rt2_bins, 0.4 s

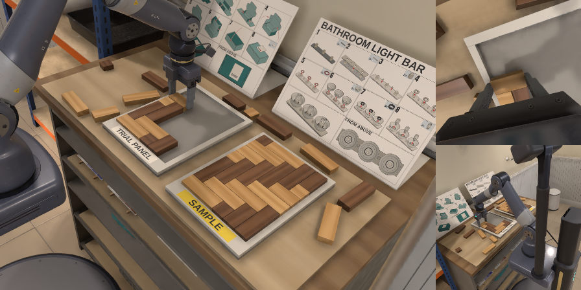R 565 -26 44, 0 0 -100, -1 -100 0, 69. Base. Camera -100 -798 741, 56 51 -65, 72 -69 8

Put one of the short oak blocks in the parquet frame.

0 128 128 127 129 127 128 60 128 128 128
